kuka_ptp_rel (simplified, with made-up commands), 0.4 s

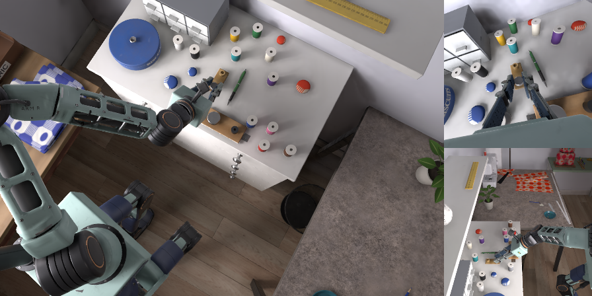R joints 115 -55 113 132 138 47 73, 580 82 903, 73 11 -68, 15 -99 -1, 23. Torso joints 330. Camera 319 -174 1851, 14 12 -98, 64 -77 0

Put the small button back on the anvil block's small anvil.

PTP_REL {A1 -2.74, A2 5.27, A3 -3.82, A4 1.10, A5 -4.89, A6 -4.52, A7 2.60}
GRIP(12.7)
